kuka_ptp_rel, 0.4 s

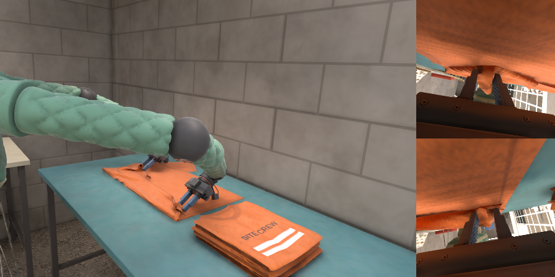R joints 82 42 -110 80 -59 108 -143, 699 -317 829, -82 0 -57, 0 -100 -1, 29. L joints 84 21 -115 59 131 -109 35, 802 166 830, -82 0 -57, 0 -100 0, 30. Torso joints 700. Base. Camera 47 -1157 1343, 66 72 -22, 75 -66 6

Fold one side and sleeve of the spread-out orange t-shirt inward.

R: PTP_REL {A1 0.22, A2 -0.75, A3 0.42, A4 -1.81, A5 -0.67, A6 0.40, A7 -0.75}
R: GRIP(46.1)
L: PTP_REL {A1 -0.01, A2 -0.87, A3 0.51, A4 -2.41, A5 -0.88, A6 -0.33, A7 -1.25}
L: GRIP(46.0)
